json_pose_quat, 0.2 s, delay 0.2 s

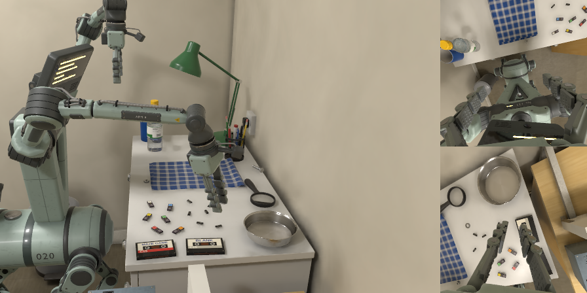R 605 -511 133, 29 9 -95, -53 -82 -24, 27. L 333 -20 345, 0 0 -100, 0 -100 0, 116. Camera 417 -1418 641, 18 91 -36, 98 -18 5
{"right": {"position": [0.605, -0.511, 0.133], "rotation": [0.088, -0.945, 0.290, -0.125], "gripper": 0.027}, "left": {"position": [0.333, -0.020, 0.345], "rotation": [0.001, 1.000, 0.000, 0.001], "gripper": 0.116}}

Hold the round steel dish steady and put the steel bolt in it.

{"right": {"position": [0.674, -0.545, 0.093], "rotation": [0.114, -0.904, 0.375, -0.172]}, "left": {"rotation": [0.000, 1.000, 0.000, 0.000]}}
